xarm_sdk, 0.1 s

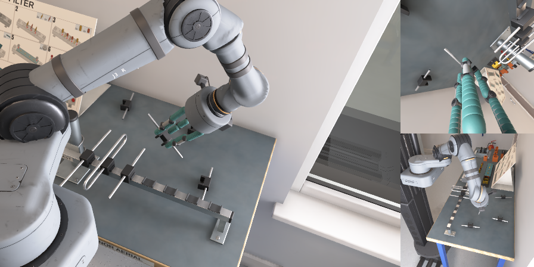R 505 -47 940, 2 61 -79, -99 13 8, 37. Base. Camera -102 -303 1586, 70 19 -69, 37 -92 11
arm.set_servo_cartesian([505.3, -47.2, 940.4, 174.6, 37.1, -100.7])
arm.set_gripper_position(247)
base.move(0.0, 0.0, 0.0)

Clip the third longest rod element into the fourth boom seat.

arm.set_servo_cartesian([486.0, -51.4, 947.5, 188.6, 42.1, -78.1])
arm.set_gripper_position(0)
base.move(0.0, 0.1, 0.0)
